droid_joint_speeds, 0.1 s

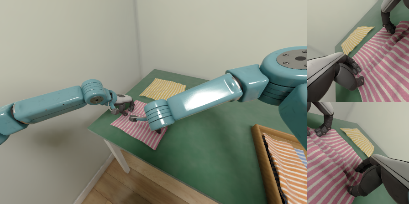R joints 120 11 -112 114 -117 88 -53, 513 -38 795, 0 0 -100, 93 -36 0, 47, tips 15 14 124, 21 73 125, 4 77 125. L joints 92 45 -80 106 60 -60 35, 596 135 793, 0 0 -100, -86 52 -1, 16, tips 16 -36 120, 21 -64 123, 4 -69 123. Torso joints 140. Base. Head 0 42. Camera 230 0 1197, 74 0 -67, 0 -100 0

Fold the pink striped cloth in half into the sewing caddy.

[0.00, 0.00, 0.00, 0.01, 0.00, 0.01, 0.01, 0.84, 0.001, 0.031, -0.010, 0.000, -0.022, -0.011, 0.000, -0.012, -0.011, 0.00, 0.00, 0.00, 0.01, 0.00, 0.00, 0.01, 0.81, -0.007, 0.027, 0.010, 0.000, 0.000, 0.000, 0.000, 0.015, 0.012, 0.000, 0.000, 0.000, 0.00, 0.00, 0.00]
